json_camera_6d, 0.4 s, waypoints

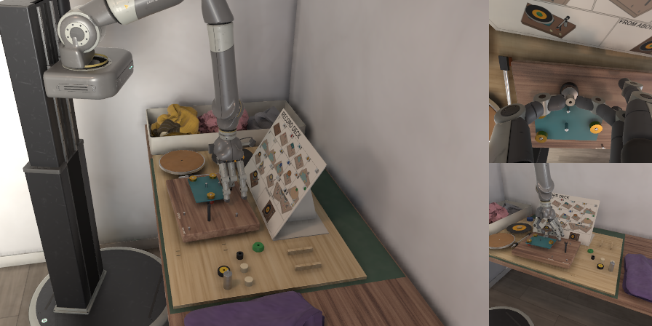R -61 65 1628, -3 88 48, 33 46 -82, 15, tips 0 -20 156, 30 95 176, 0 18 159, -30 95 176. Base. Camera 959, 3 -86 -50
{"arm": {"position": [-0.061, 0.065, 1.628], "rotation": [0.943, -0.136, 0.304, 0.332, 0.458, -0.825], "gripper": 0.015, "thumb": [0.000, -0.020, 0.156], "index": [0.030, 0.095, 0.176], "middle": [0.000, 0.018, 0.159], "ring": [-0.030, 0.095, 0.176]}, "base": [0.000, 0.000, 0.000]}

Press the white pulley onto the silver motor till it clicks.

{"arm": {"position": [-0.063, 0.059, 1.627], "rotation": [0.943, -0.135, 0.305, 0.332, 0.457, -0.825], "gripper": 0.020, "thumb": [0.000, -0.022, 0.157], "index": [0.030, 0.115, 0.165], "middle": [0.000, 0.021, 0.160], "ring": [-0.030, 0.113, 0.166]}, "base": [0.000, 0.000, 0.000]}
